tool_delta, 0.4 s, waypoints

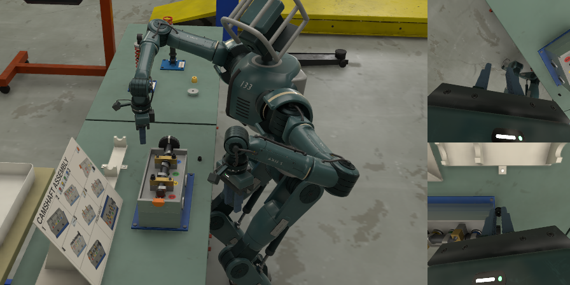R -233 1091 1675, 0 100 0, -19 0 98, 12. L 73 987 1196, 0 100 0, -57 0 82, 33. Base. Camera 1229, 1 55 84, 100 -2 0

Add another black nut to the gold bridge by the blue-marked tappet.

R477434457500500428488 L500500500 B500500500
